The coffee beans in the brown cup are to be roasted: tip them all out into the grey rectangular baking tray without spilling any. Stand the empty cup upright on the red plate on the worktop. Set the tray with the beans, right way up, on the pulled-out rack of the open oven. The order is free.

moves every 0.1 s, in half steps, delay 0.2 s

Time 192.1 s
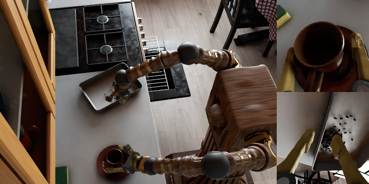C556 R477844473489598517446479582035e556759473 L472845393425555536543500590100e571762354

R500534506 L549450484
R502520506 L560432478
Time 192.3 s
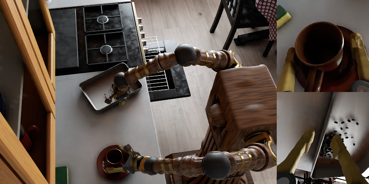C556 R475850473489598517446480582035e554761473 L473844392424555536543500590100e571762353

R503510503 L569418474
L570408471
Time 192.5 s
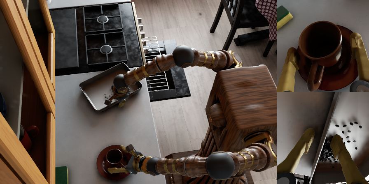C556 R475854474489598517446480582035e552763474 L476841391424555536543500590100e575759352

L567406475
L558412478
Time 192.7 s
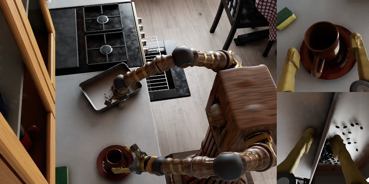C556 R475855474489598517446479582035e552764474 L481835388424554536543500590100e581754349

L546430485
L533450490
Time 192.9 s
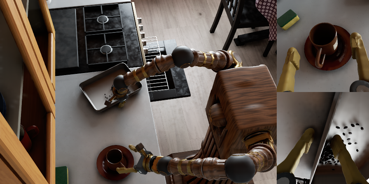C556 R475855474489598517446479582035e552764474 L486828386424554536543500590100e589750346

hold
L511486500
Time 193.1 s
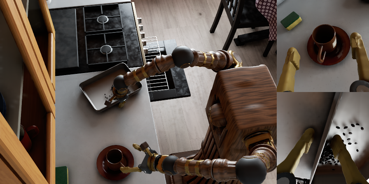C556 R475855474489598517446479582035e552764474 L490821384424554536543500590100e595748343

hold
L505496502
